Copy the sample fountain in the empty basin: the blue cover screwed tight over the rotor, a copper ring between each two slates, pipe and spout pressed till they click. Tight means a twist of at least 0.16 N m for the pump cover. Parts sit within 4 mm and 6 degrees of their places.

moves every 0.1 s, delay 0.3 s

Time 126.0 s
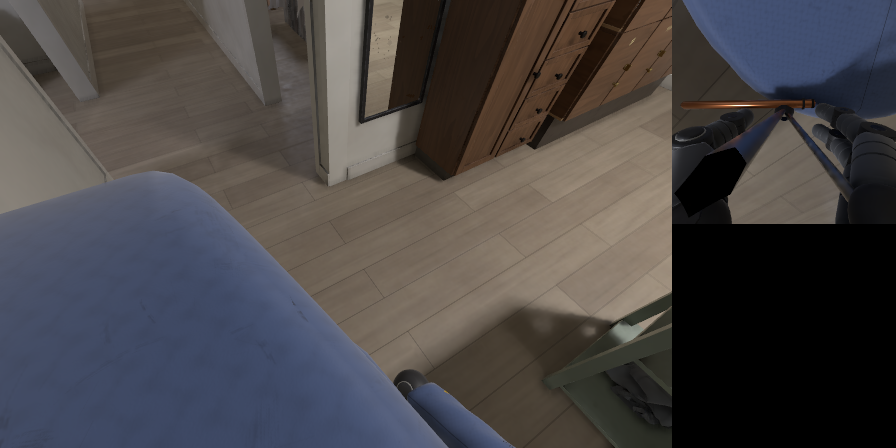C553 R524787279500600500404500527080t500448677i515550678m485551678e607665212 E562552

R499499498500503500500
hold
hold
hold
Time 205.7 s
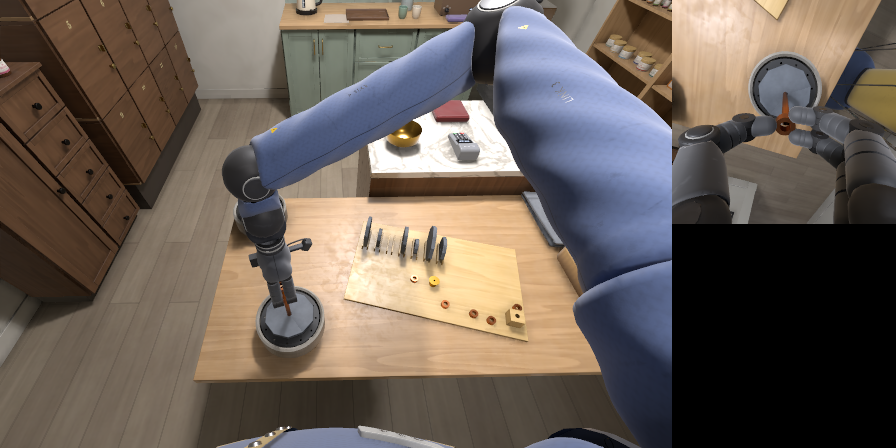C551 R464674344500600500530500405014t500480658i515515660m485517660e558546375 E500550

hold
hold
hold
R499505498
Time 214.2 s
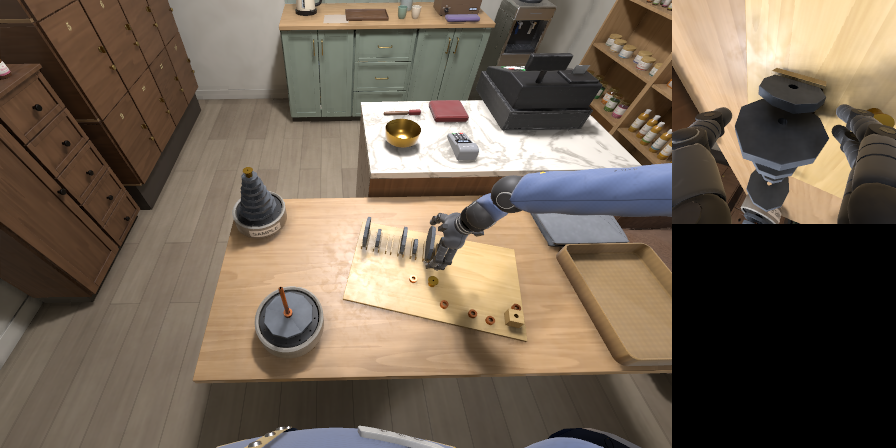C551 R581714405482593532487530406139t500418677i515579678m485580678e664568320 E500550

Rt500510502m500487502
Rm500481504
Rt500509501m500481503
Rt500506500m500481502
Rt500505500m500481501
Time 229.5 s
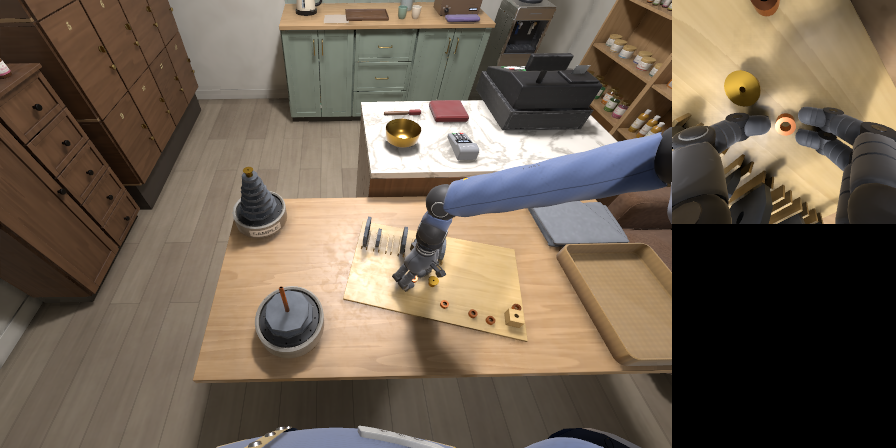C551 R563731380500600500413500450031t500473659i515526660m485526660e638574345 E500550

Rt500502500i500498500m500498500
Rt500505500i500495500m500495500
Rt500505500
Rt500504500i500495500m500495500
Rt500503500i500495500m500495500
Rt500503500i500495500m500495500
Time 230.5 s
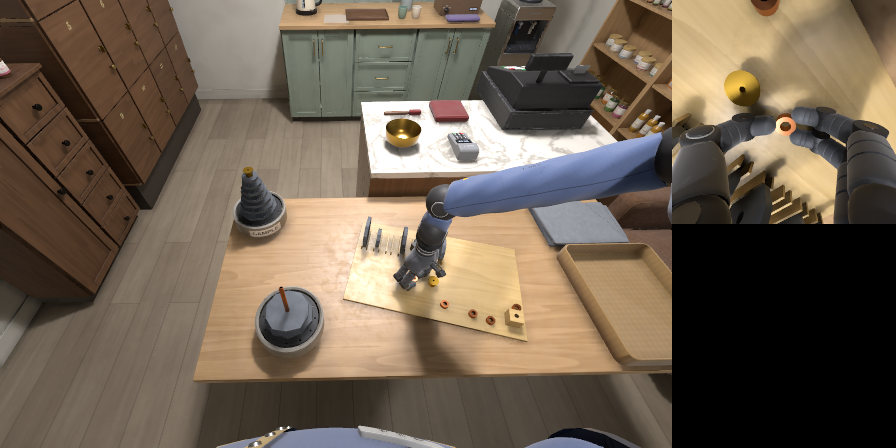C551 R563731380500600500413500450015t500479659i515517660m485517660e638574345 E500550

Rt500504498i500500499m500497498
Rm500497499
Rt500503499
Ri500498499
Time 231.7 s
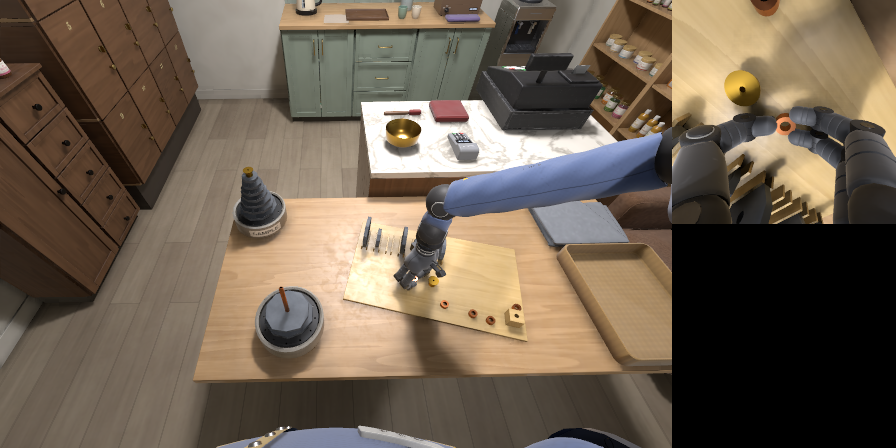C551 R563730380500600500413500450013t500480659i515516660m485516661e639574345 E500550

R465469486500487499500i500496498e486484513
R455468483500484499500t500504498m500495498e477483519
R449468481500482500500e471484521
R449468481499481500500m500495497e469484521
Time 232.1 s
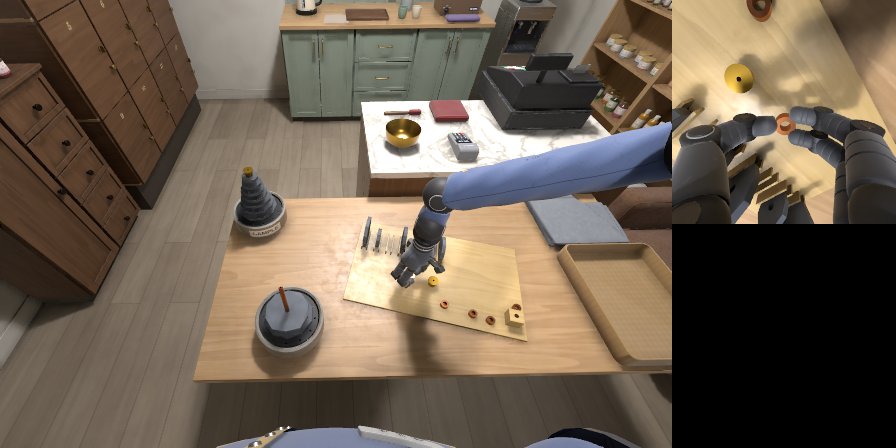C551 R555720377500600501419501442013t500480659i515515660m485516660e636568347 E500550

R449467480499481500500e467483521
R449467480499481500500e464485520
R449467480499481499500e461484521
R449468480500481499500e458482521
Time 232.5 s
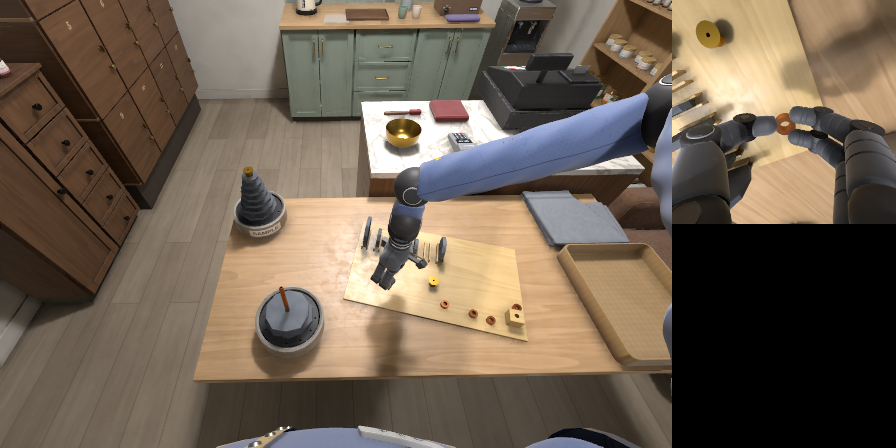C551 R534706369500600501437501422013t500481658i515515660m485516660e624560357 E500550

R449469480500481500500e457482519
R449466481499481500500
R449468480499482500500
R449468480499482500500e452479513
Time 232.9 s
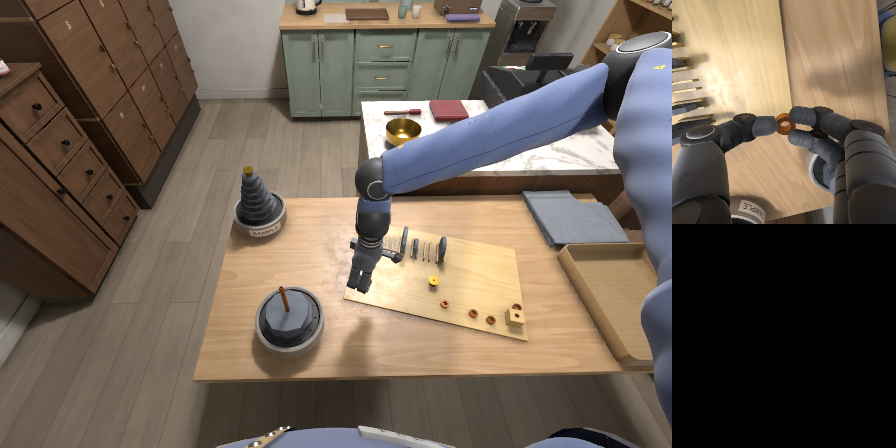C551 R513693362500600501462501408013t500481658i515515660m485516660e606553366 E500550

R449468480499481500500
R449467480500481500500
R449468480500481500500
R450468480500481500500
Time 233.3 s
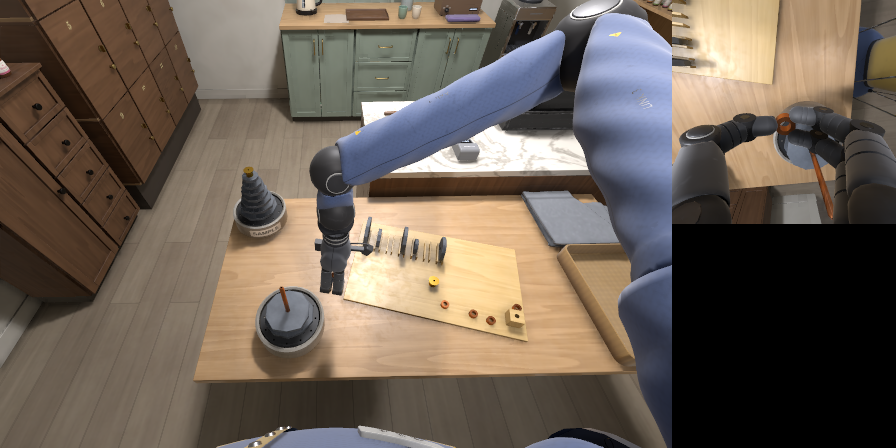C551 R490678353500600500492500400013t500481658i515515660m485516660e585543372 E500550

R452471481499482500500e454479502
R455475482499484500500
R464490486500487500500
R476509490500491500500
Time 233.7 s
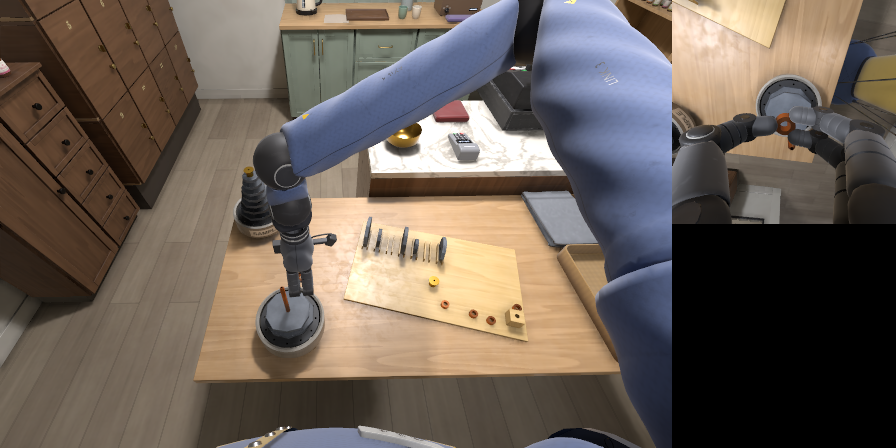C551 R472667346500600500516500401013t500481658i515515660m485516660e565535374 E500550

R487516495500495500500
R495515498
R499509499
hold
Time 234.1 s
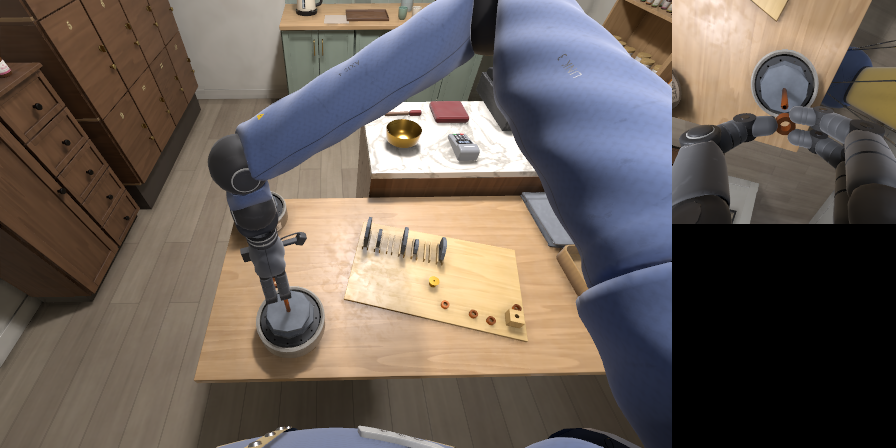C551 R461669342501600500530500405013t500481658i515515660m485516660e552536375 E500550

hold
R498499498
hold
hold
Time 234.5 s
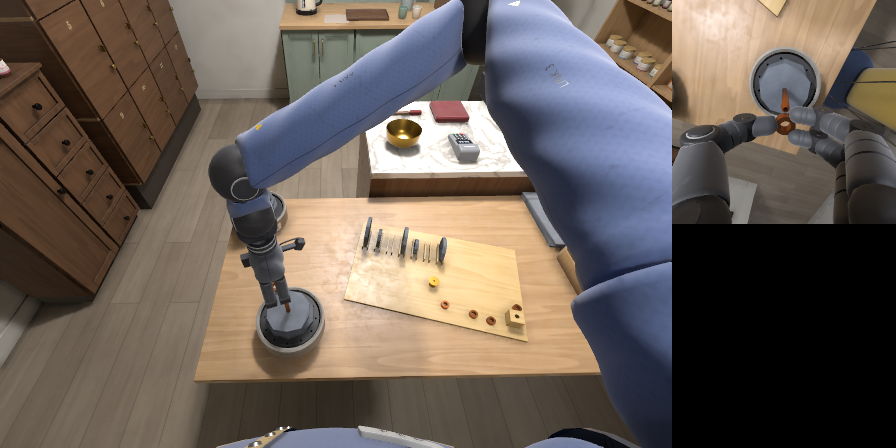C551 R461671342500600500530500405013t500481658i515515660m485516660e552538375 E500550

hold
R501500500
R503500501
R504501501
R504501500
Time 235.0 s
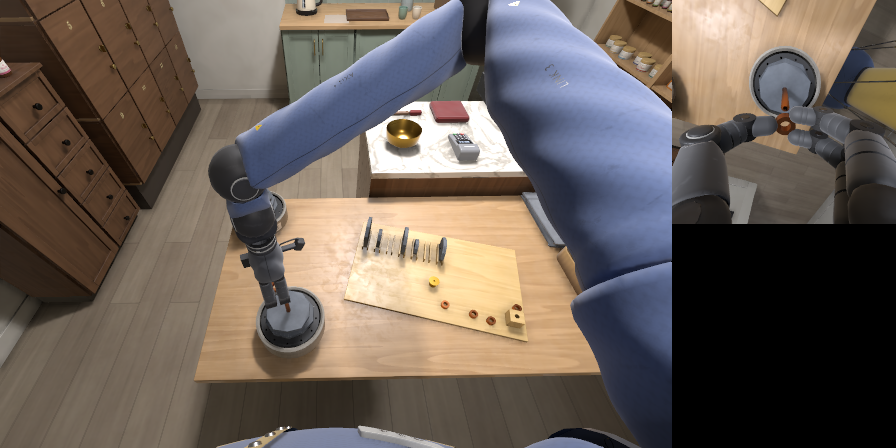C551 R461671342500600500530500405013t500481658i515515660m485516660e552538375 E500550

R504501500
R503501501t500503499i500495497m500495497
R502502501
R501503500
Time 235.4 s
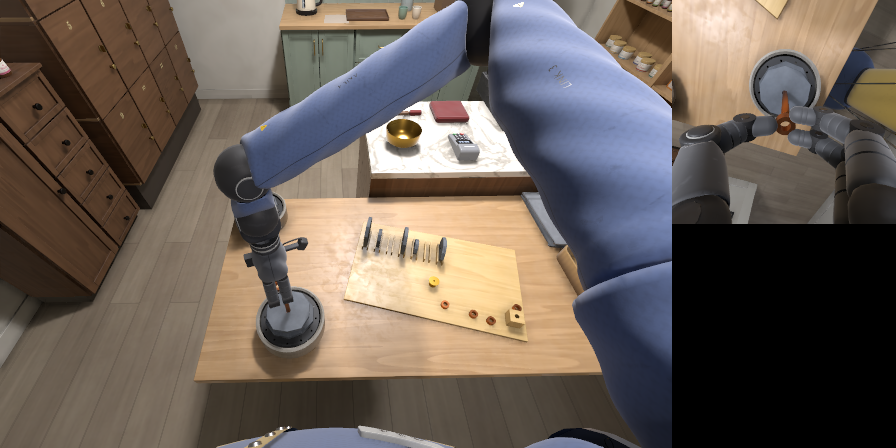C551 R463672343500600500530500405013t500481658i515515660m485516660e554538375 E500550

R500504499
R499504499t500503500i500497498
R499505499t500502500m500496498
R499505499
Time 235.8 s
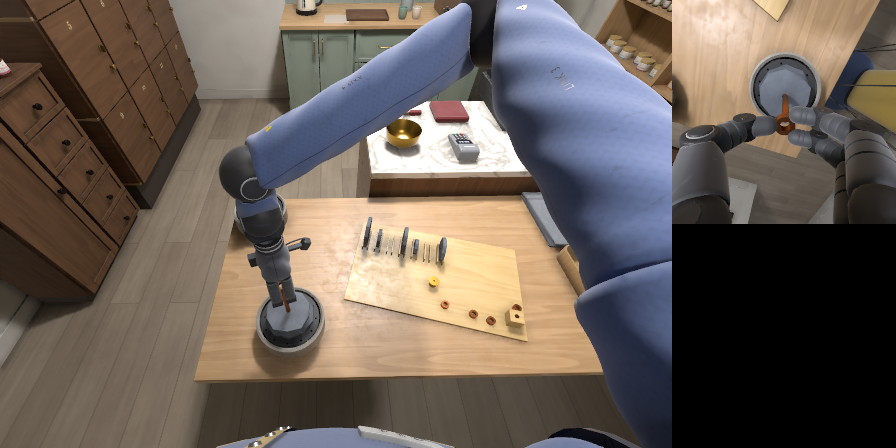C551 R464673344500600500530500405013t500480658i515515660m485516660e555539375 E500550

R499504499t500503499
R499503499
hold
R499500499
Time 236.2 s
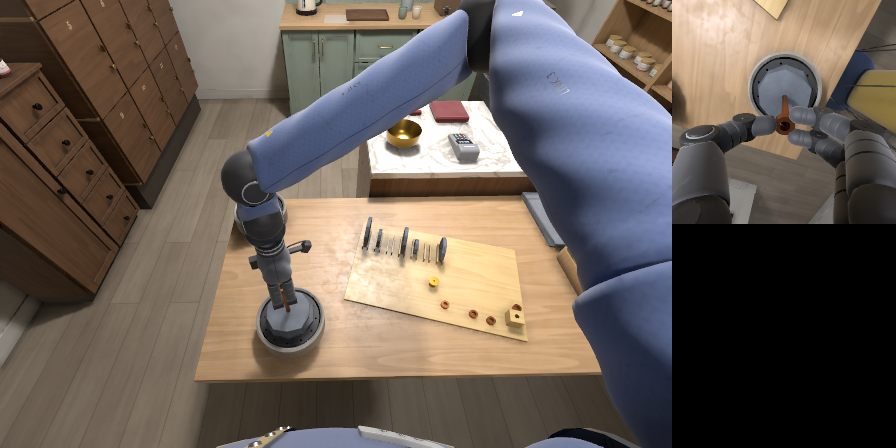C551 R464676344500600500530500405013t500480659i515515660m485516660e555541375 E500550

hold
hold
R499505499
R499513499e500507501
R499521499
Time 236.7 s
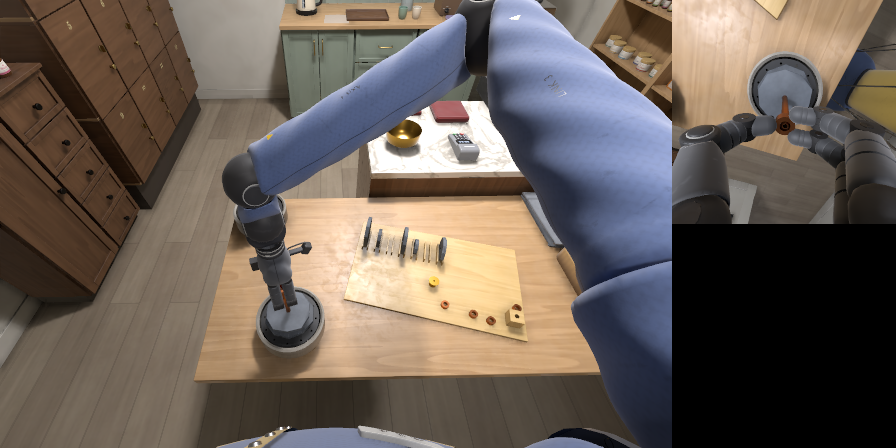C551 R464676344500600500530500405013t500480659i515515660m485516660e555542375 E500550

R499526499
R499529499
R499529499
R499527499
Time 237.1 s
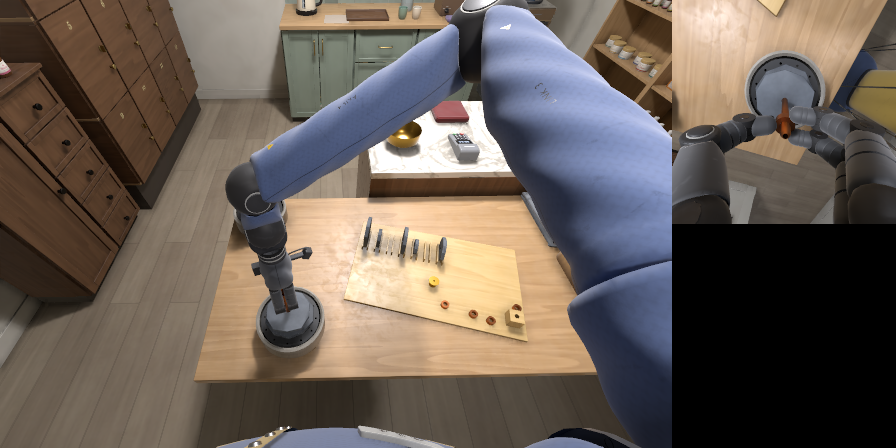C551 R464684344501600500530500405013t500480659i515515660m485516660e553547376 E500550

R499523499
R499517499
R499511499
R499505499
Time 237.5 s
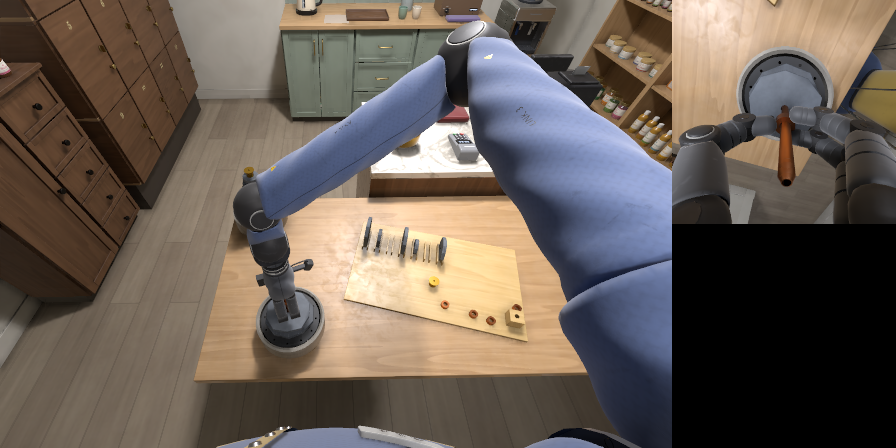C551 R464696344501600500530500405013t500480659i515515660m485516660e552557376 E500550

hold
hold
Rt500502499i500498499m500497498
R499497499t500501500i500499500m500499500
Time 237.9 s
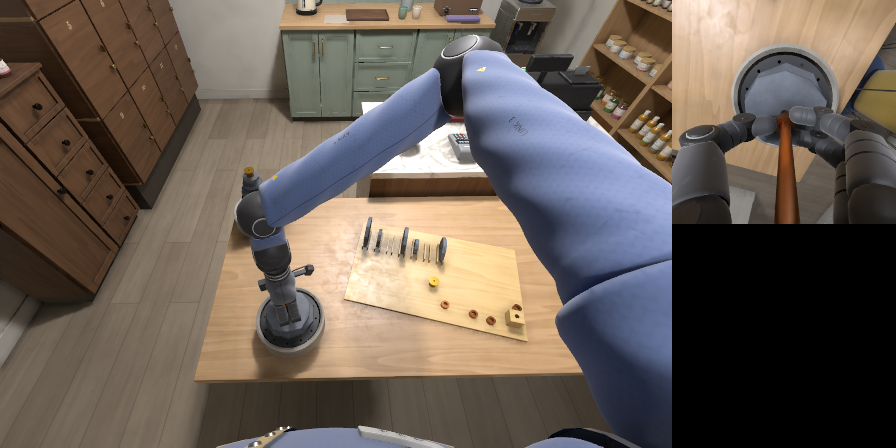C551 R464699344500600500530500405013t500480659i515515660m485516660e552559376 E500550

Rt500499500i500501500m500501500
R499496499t500498500i500502500m500502500
R499490499t500496500i500504500m500504500
R499482499t500495500i500505500m500505500e503485501
R499471499t500489500i500513500m500512500
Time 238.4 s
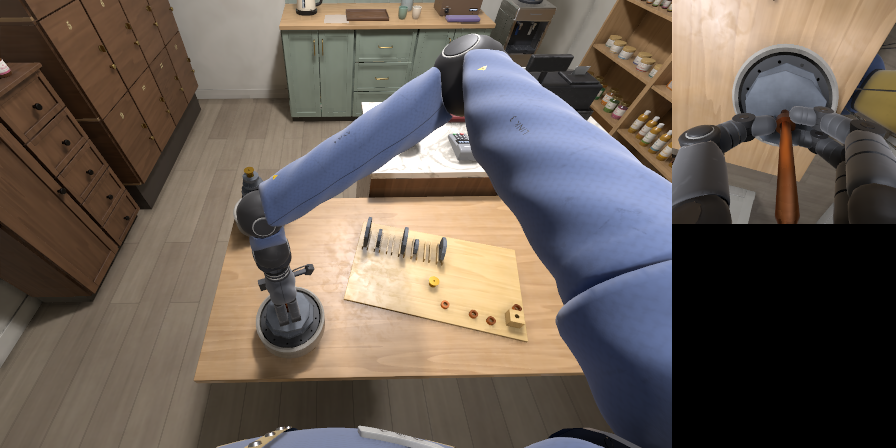C551 R464699344500600500530500405016t500479659i515516660m485517660e552559376 E500550

R499462498t500485504i500520506m500519506
R499456499t500483513i500521516m500520516
R499455499t500476516i500525516m500525516e506467498
R498454499t500475512i500526511m500527511e508465498
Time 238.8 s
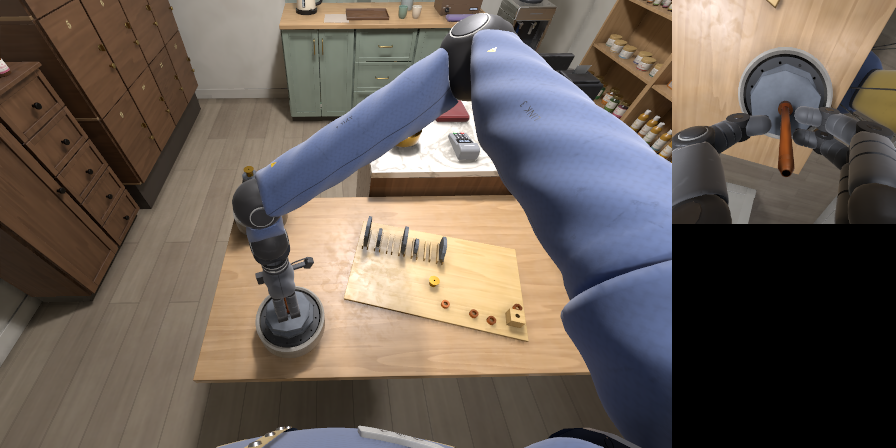C551 R464687344500600501530501405038t500468660i515528661m485528662e553549376 E500550

R500458500t500471506i500527504m500527504e509468497
R509472510501502500500t500481501
R519488521502503501500
R526502529503505503500m500504499
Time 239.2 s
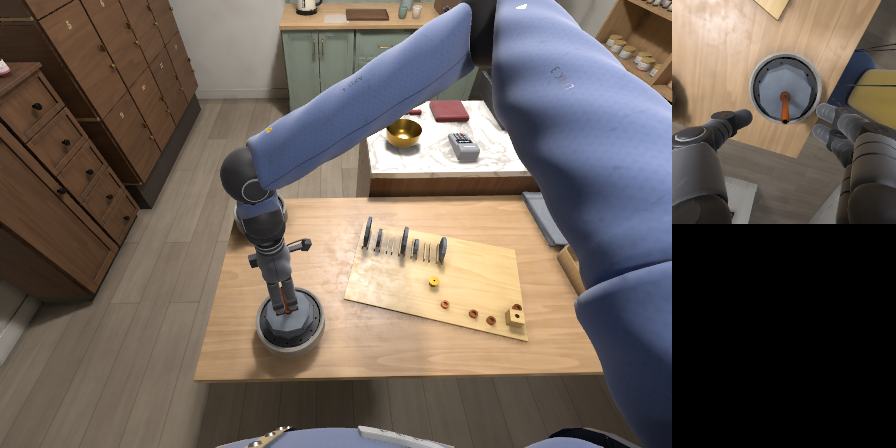C551 R465669344500600501530501405100t500438677i515560678m485561679e556536375 E500550

R528509531504505503500
R528513531505505503500
R527513531505505503500e537508495
R527513530504505503500
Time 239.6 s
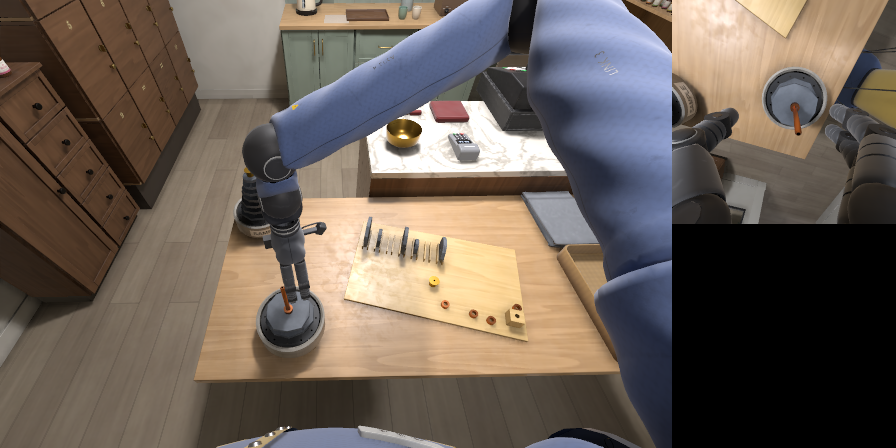C551 R475668355497600505524506403120t500428676i515570678m485571678e571534373 E500550

R527512530504505503500
R528512531505505503500
R528512531505505503500
R528512531504506503500
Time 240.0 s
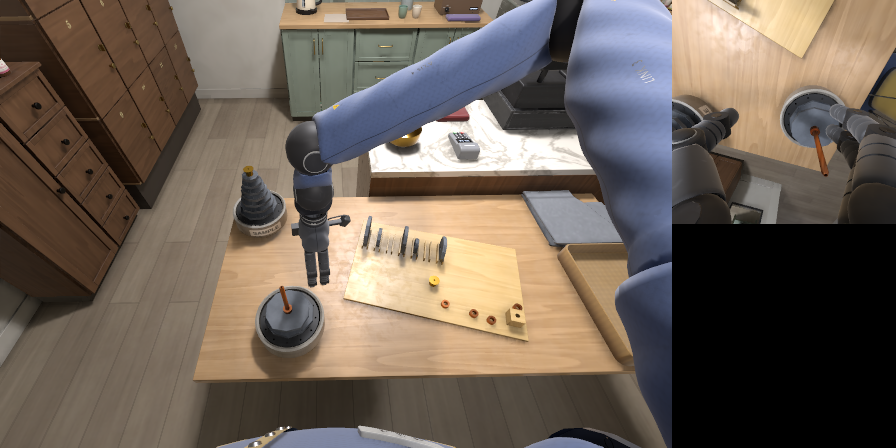C551 R486673368493599511516512402121t500428676i515570678m485571678e587537371 E500550

R528513531504506503500e538510489
R528513531504505504500
R528512531505505504500
R528512530504505504500
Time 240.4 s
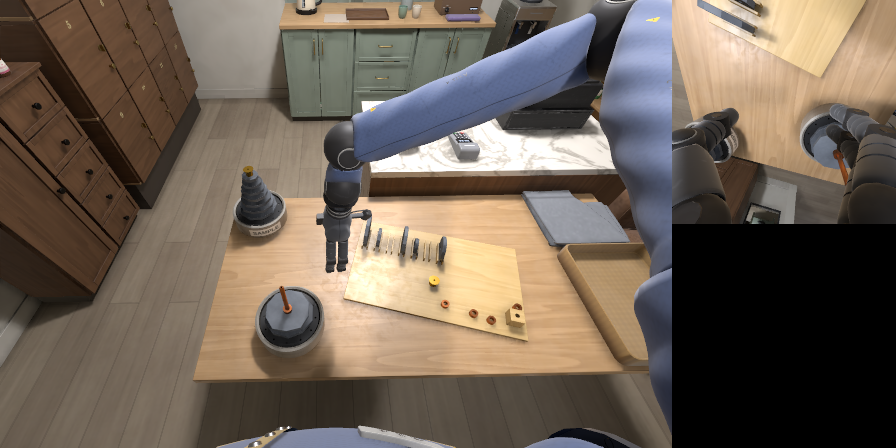C551 R498679382490598517508518402121t500428676i515570678m485571678e601542367 E500550

R528512531504505504500
R527512531504505504500e530514487
R528512531505505504500e528511487
R527512531505505504500
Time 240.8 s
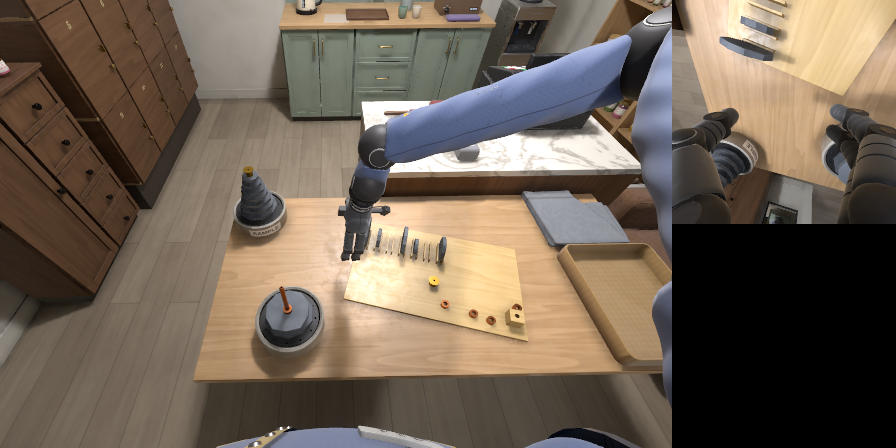C551 R510685396486596523500523403121t500428676i515570678m485571678e615548361 E500550

R526513528504504504500
R523513525503504503500
R517514519503503503500
R508515510
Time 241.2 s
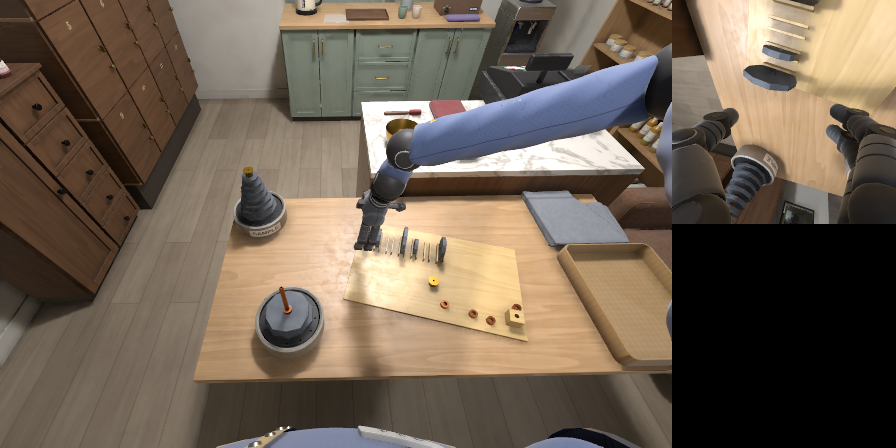C551 R523692410482594530491528405121t500428676i515570678m485571678e626553356 E500550

R502512504
R498505500
hold
hold
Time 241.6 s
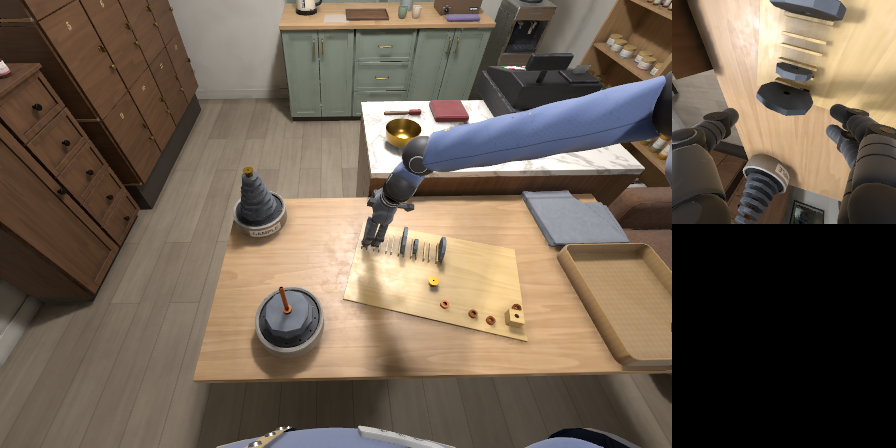C551 R527698415481593532488530405121t500428676i515570678m485571678e629558354 E500550

hold
hold
R500506501
R501514502
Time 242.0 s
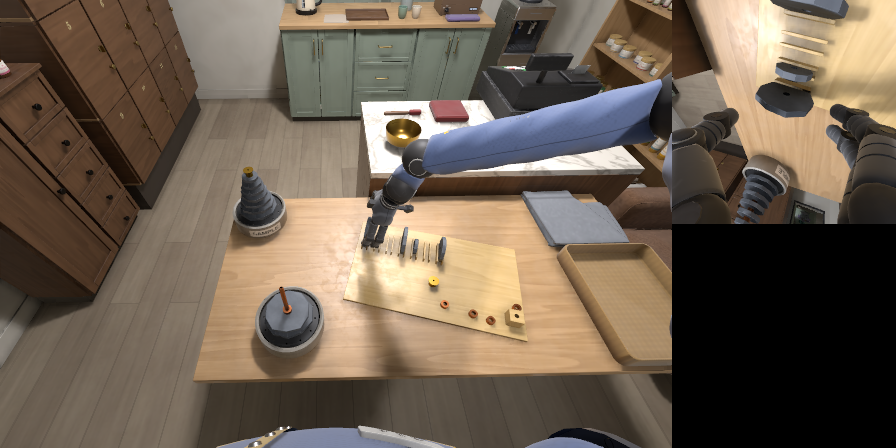C551 R527698415481593532488530405121t500428676i515570678m485571678e629558354 E500550

R501523504e493515503
R501527506500501500500e491517504
R502528506
R502524505
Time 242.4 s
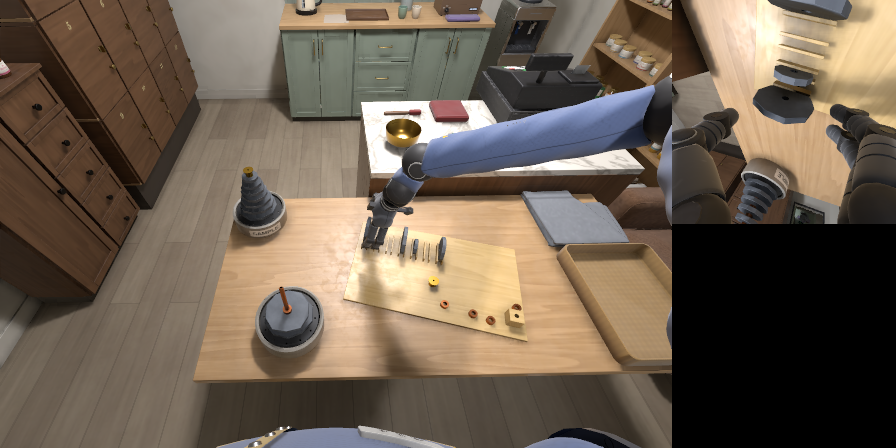C551 R527703416481593532488530405121t500428676i515570678m485571678e628562354 E500550

R501518504
R500512502
R499505501
hold
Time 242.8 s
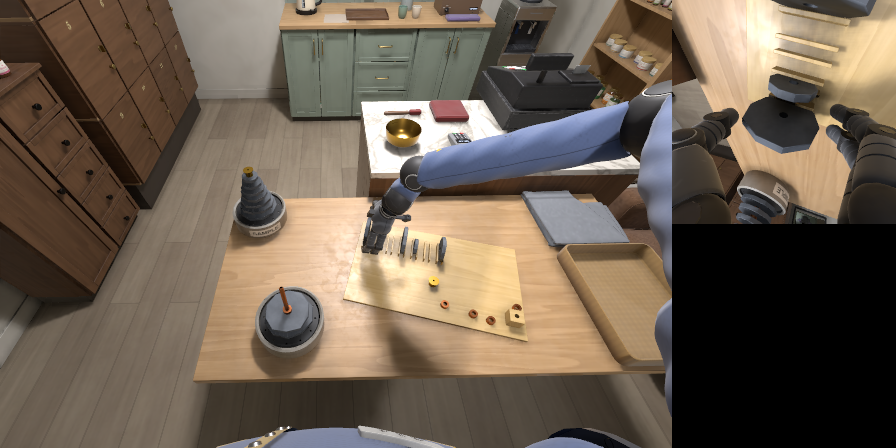C551 R528715419481593531487529405121t500428676i515570678m485571678e625568355 E500550

hold
hold
Rt500514502m500484502
hold
Rt500513501m500484501
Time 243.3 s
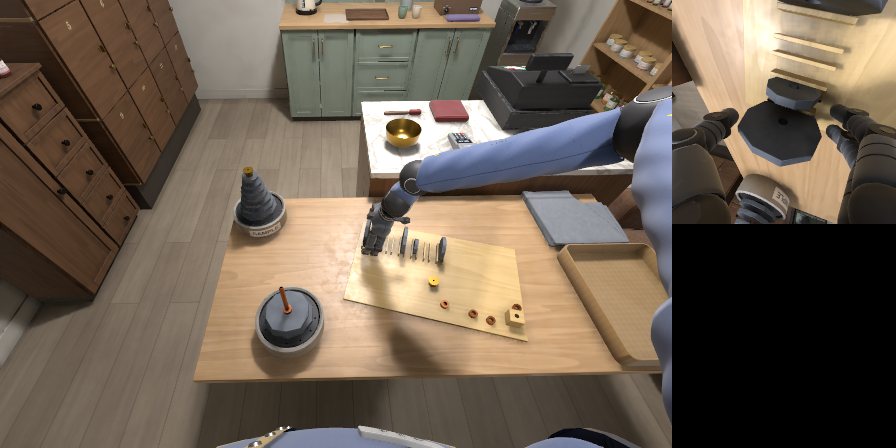C551 R528716419481593532487530405121t500428676i515570678m485571678e625570355 E500550

Rt500510500m500484500
Rt500510500m500484500
hold
hold
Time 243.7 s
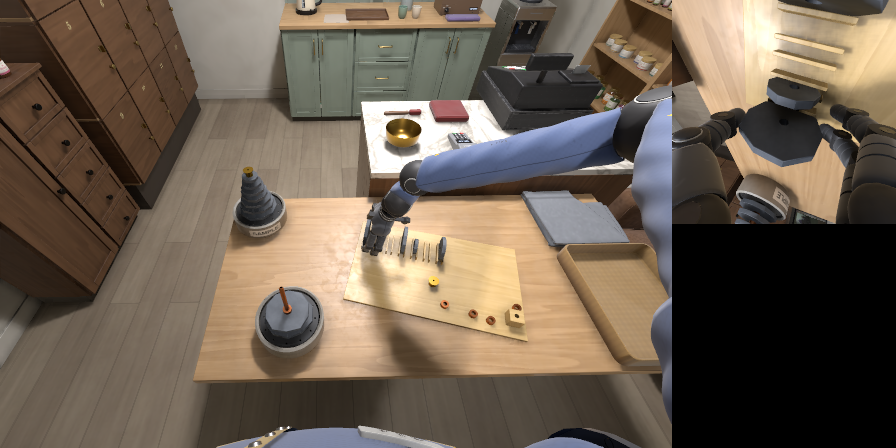C551 R528716419481593532487530405105t500437678i515570678m485559679e624570355 E500550

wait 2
R499490499
R499481498500501500500
R495472494499506504500e511488495
R490468487498512509500e516491491
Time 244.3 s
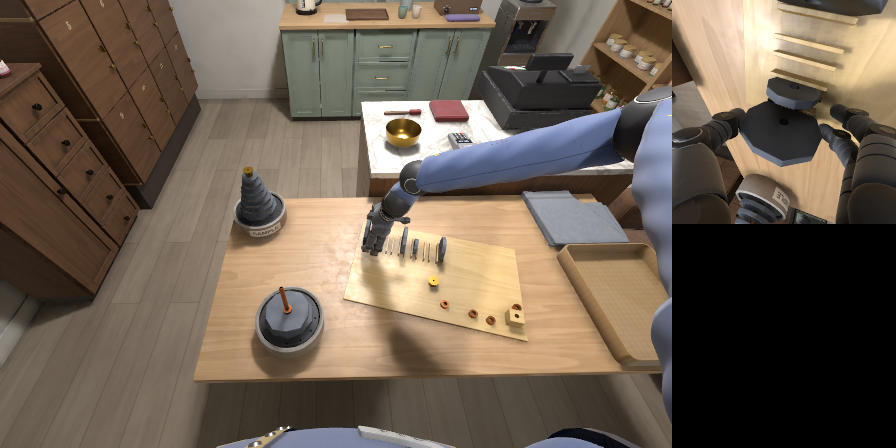C551 R528716419481593532487530405104t500437678i515570678m485558679e625569355 E500550

R484469480496519515500
R480475474493524519500
R479478471491527521500
R478477472491527522500e526516478
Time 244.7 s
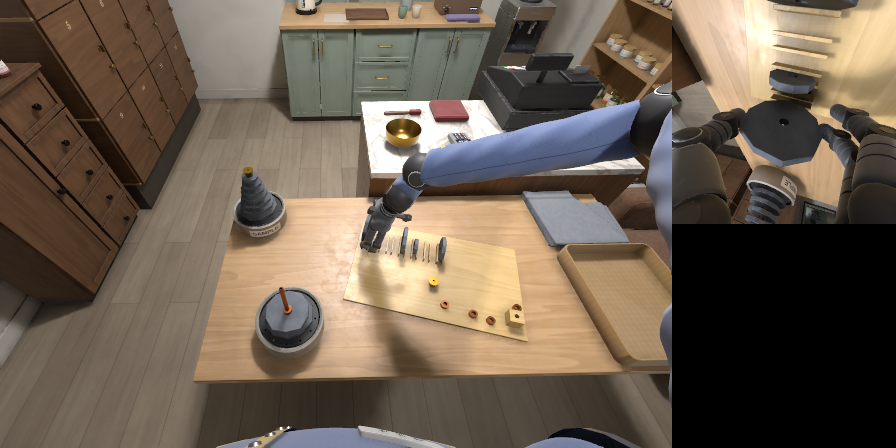C551 R526705416477592533474527407104t500438678i515570678m485559680e632566351 E500550

R478478472490527522500
R477478472489526522500
R478479471487525522500
R479478472486524522500
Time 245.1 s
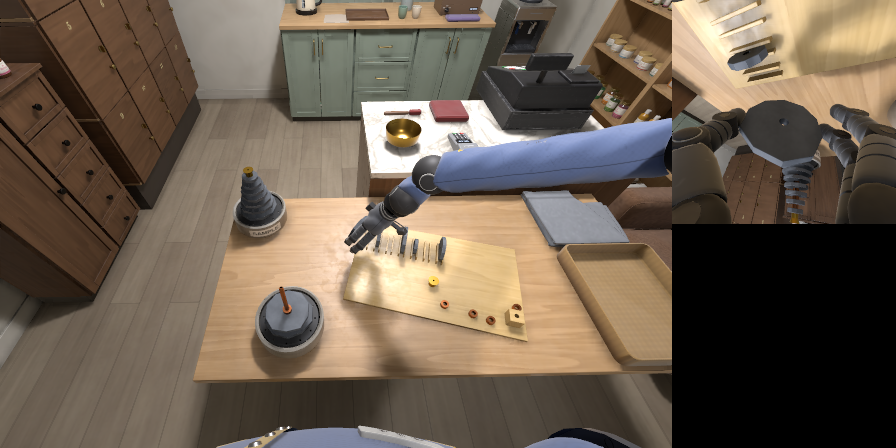C551 R517696405464587534435502424104t500438678i515570678m485559680e642572343 E500550

R478478472485524522500e518515480
R478478472484523522500e515515481
R478478472483522522500e516518479
R478479471482521522500e515518479
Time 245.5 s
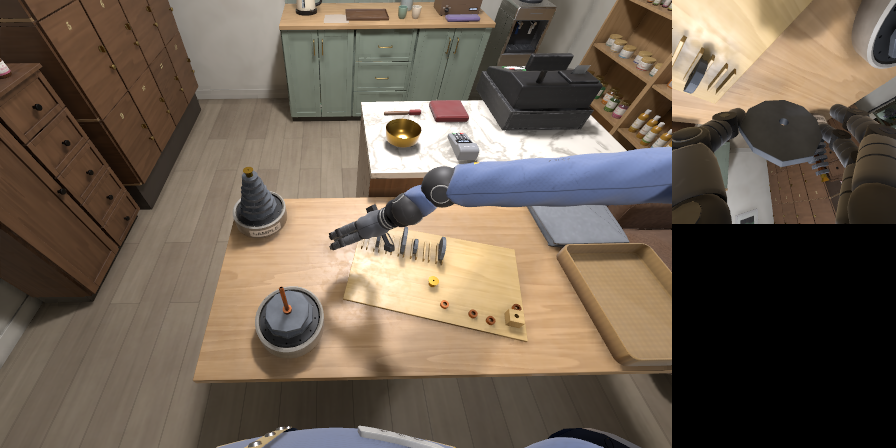C551 R507687393450580534416466456104t500438678i515570678m485558680e649580335 E500550

R478478471481520522500e514517480
R478478472480520522500e512517481
R478479472479519522500e510518482
R478479472479518522500e509516483
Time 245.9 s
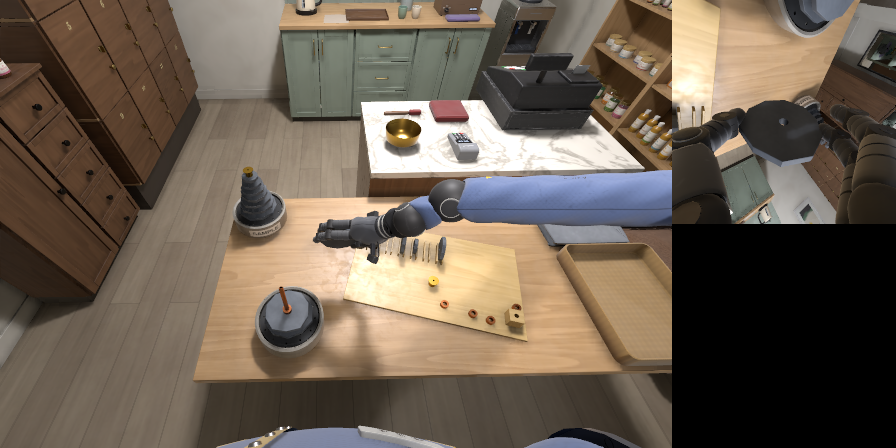C551 R497677381436569533427432502105t500437678i515570678m485558680e654586328 E500550

R478479472478517522500e508517483
R478479472477516521500
R478479472476514521500
R477478472475513521500
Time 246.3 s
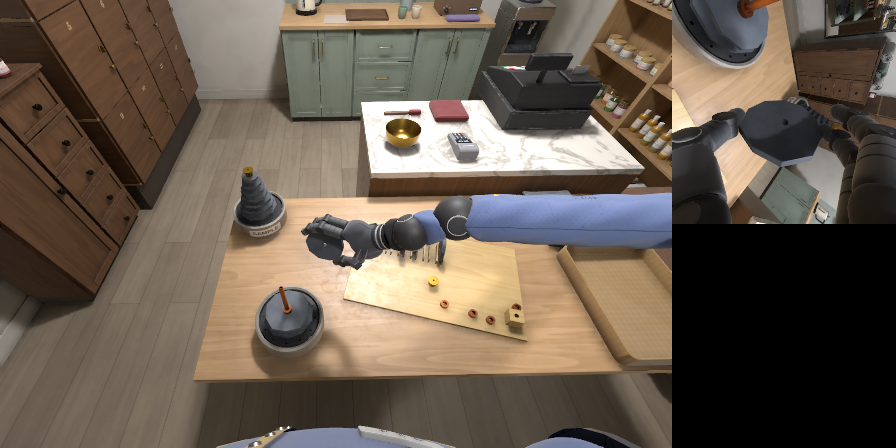C551 R488669371427559533453421538105t500437678i515570678m485558680e657593322 E500550

R477479471474513521500
R477479471474512521500e500520488
R478480472473511520500e499519489
R478483472473509520500e498522488
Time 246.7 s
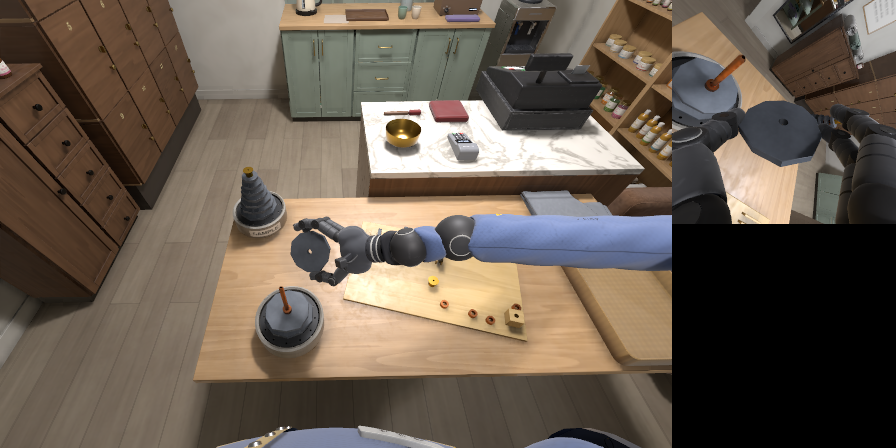C551 R479660359417547530488432573105t500437678i515570678m485558680e657602317 E500550

R479496474475508519500e496527486
R482511477478506516500e494531484
R488523485485504511500e495528484
R494528492492502506500
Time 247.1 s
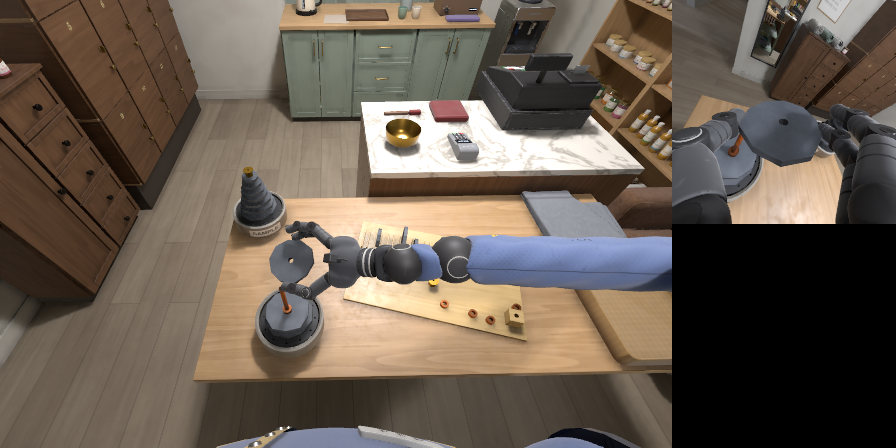C551 R469653347409532528519471594105t500437678i515570678m485558680e655612314 E500550

R497524496
R499516498
R499507499
hold
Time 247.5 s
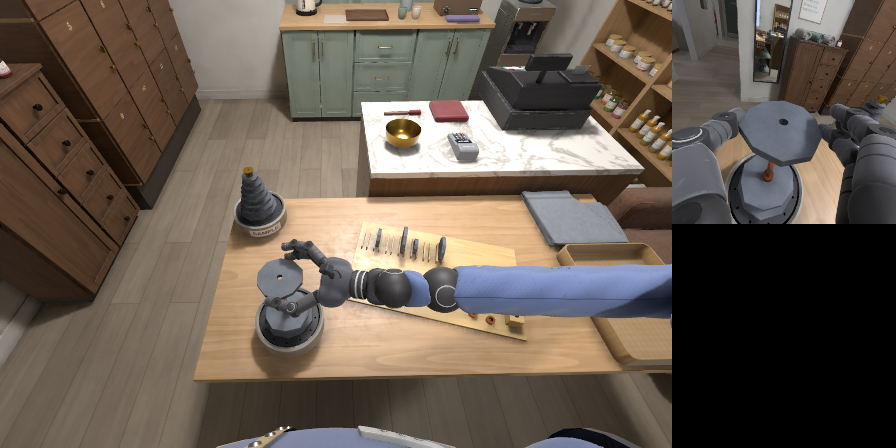C551 R465663343407526527524488596105t500437678i515570678m485558680e652622309 E500550

R499499499
hold
hold
R499501499
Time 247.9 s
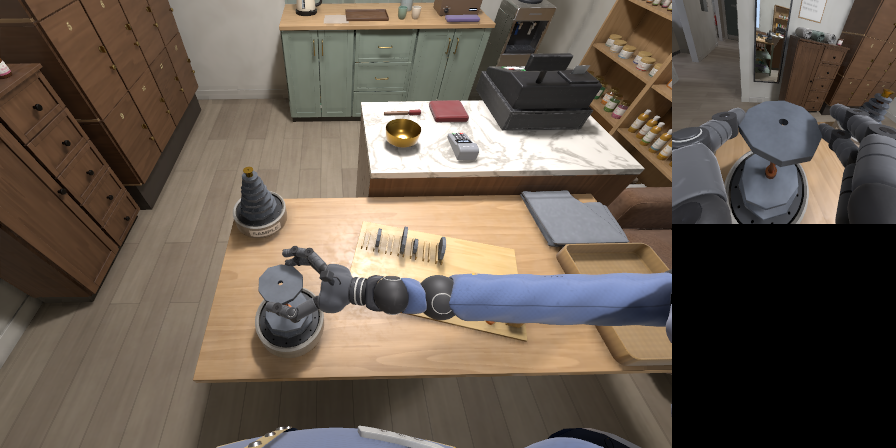C551 R465666343407526527524488596105t500437678i515570678m485558680e652623308 E500550

R499503499
R499505499
R499504498
R498504498
R498504499
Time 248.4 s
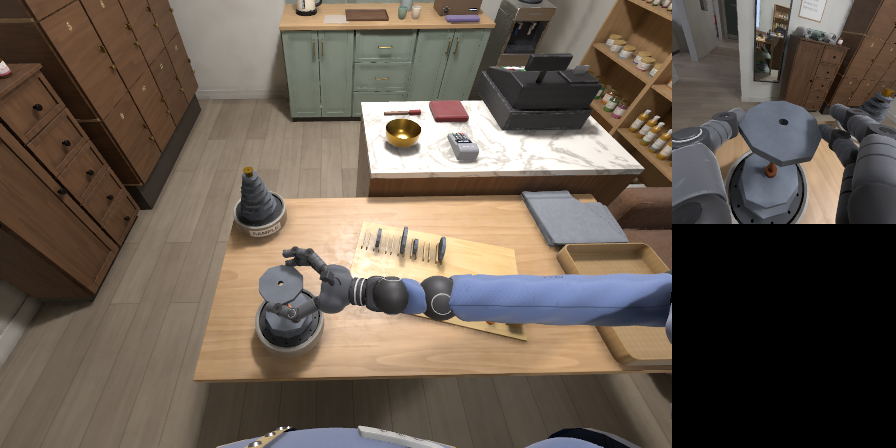C551 R465668343407526527524488596105t500437678i515570678m485558680e651624308 E500550

R499504499
R499504499
R499505499
R499504499
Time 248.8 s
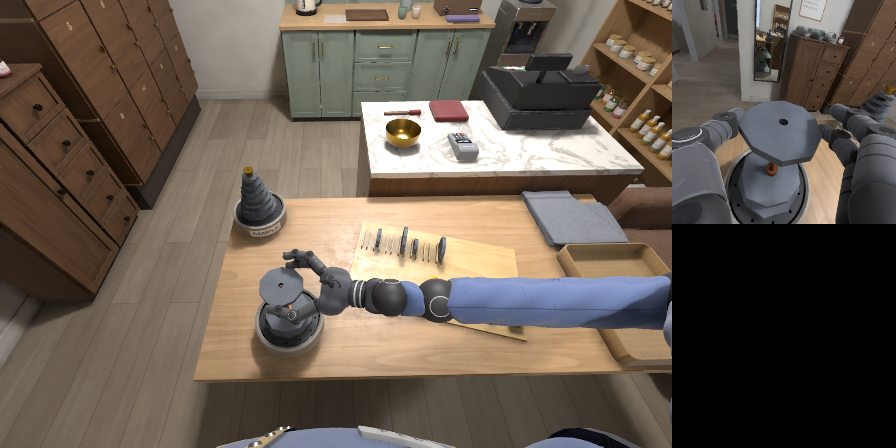C551 R465670343407526527524488596105t500437678i515570678m485558680e651625307 E500550

R500502499
hold
hold
R499506498
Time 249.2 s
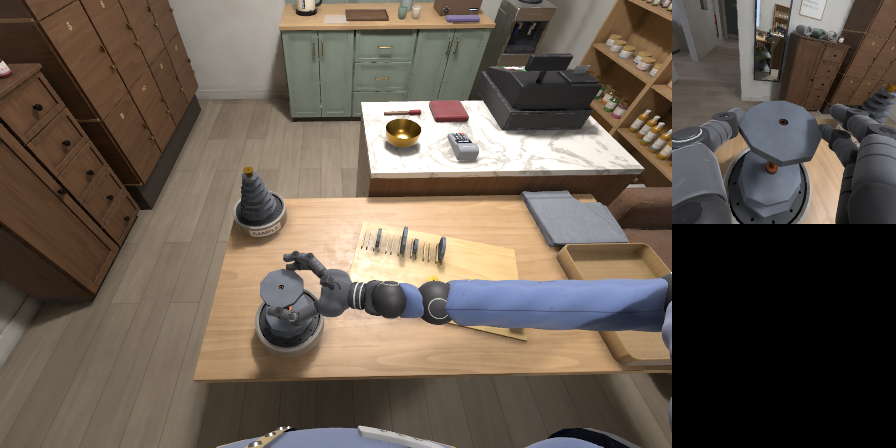C551 R465672343407526527524488596105t500437678i515570678m485558680e651626307 E500550

R498514498e499503499
R498523498e497506498
R499529499
R500534499
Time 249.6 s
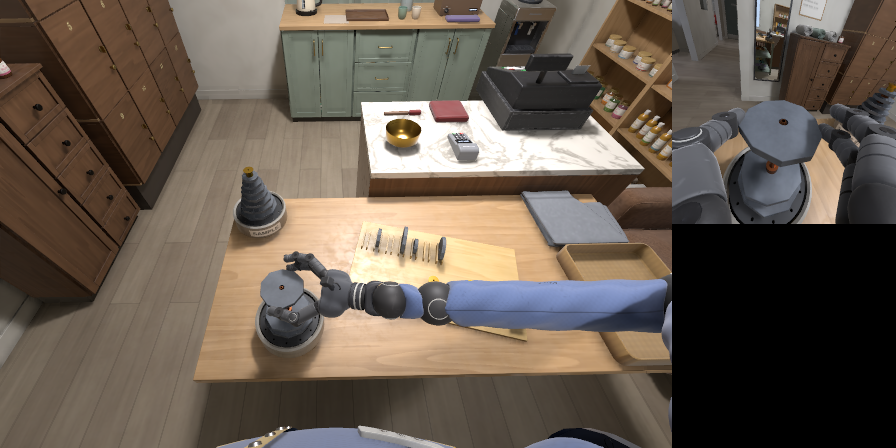C551 R465674343407526527524488596105t500437678i515570678m485558680e650627307 E500550

R499534499
R499532499e494511496
R499526499
R499519499
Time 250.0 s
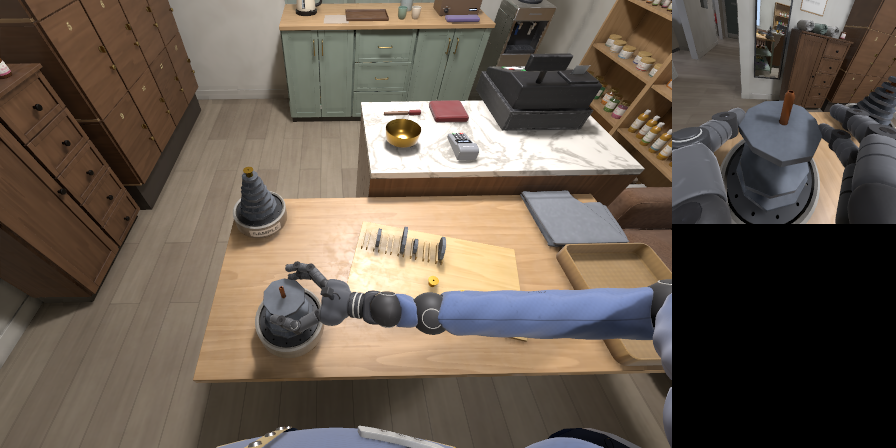C551 R465687343407526526524488596105t500437678i515570678m485558680e647633304 E500550

R500512499
R500505499
hold
hold
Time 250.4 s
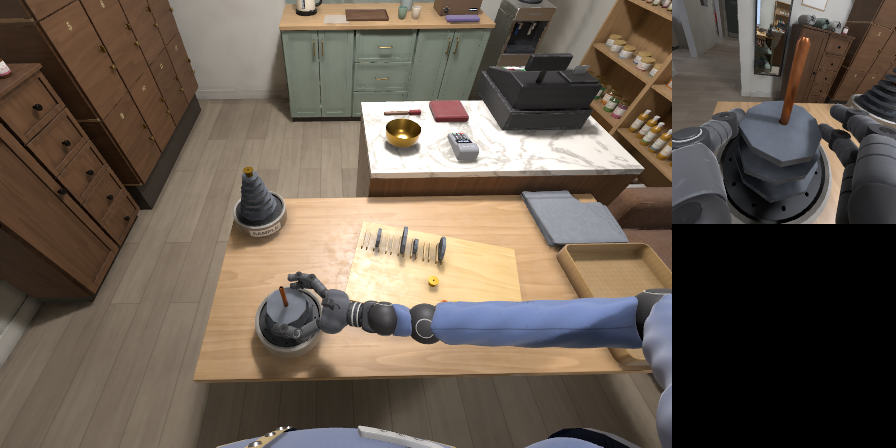C551 R465698343407526527524488596105t500437678i515570678m485558680e645636303 E500550

hold
Rt500490499m500511499
Rt500488499m500515498
Rt500487498m500516498
Rt500492499m500508499
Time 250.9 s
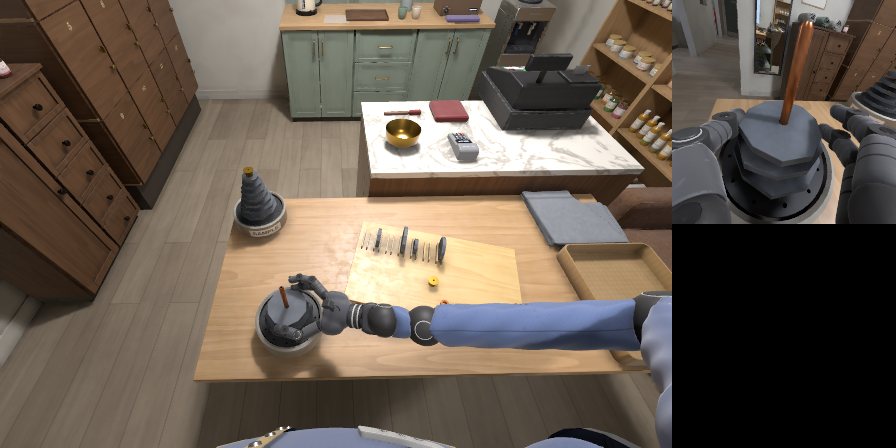C551 R465699343407526527524488596106t500436678i515570678m485559680e645636303 E500550

R499500499t500499500m500498500
Rt500503501m500494500
hold
Rt500503500
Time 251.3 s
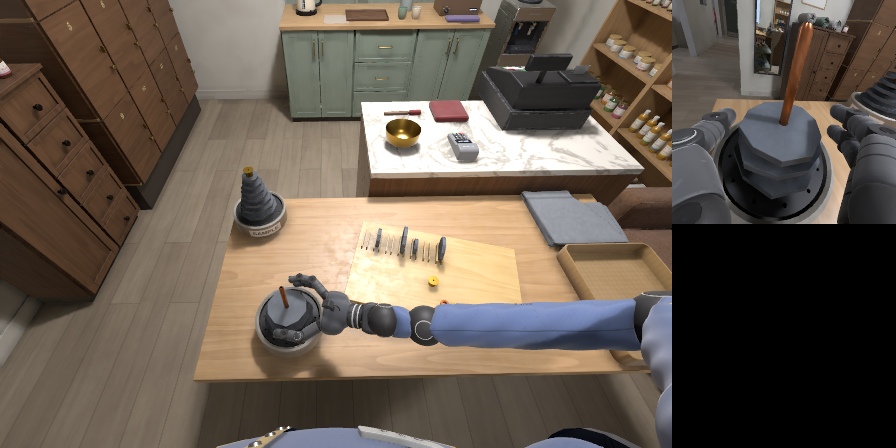C551 R465699343407526527524488596125t500424676i515570678m485572678e645636303 E500550

hold
hold
R499491499t500507500i500492500m500492500
R500481499t500511500i500488500m500488500
R503469500501499498500t500511500i500488500m500488500e512481506
